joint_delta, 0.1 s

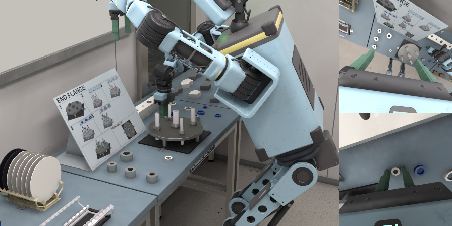R joints 116 46 -115 106 -98 65 -104, 471 -237 13, 0 1 -100, -25 -97 -1, 32. L joints 150 21 -86 68 -66 115 -127, 520 141 481, 0 0 -100, 0 -100 0, 110. Torso joints 401. Base. Camera -121 1867 908, 24 -90 -37, -97 -26 -1

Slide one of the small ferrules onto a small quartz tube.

R500500500500500500500484 B500500500
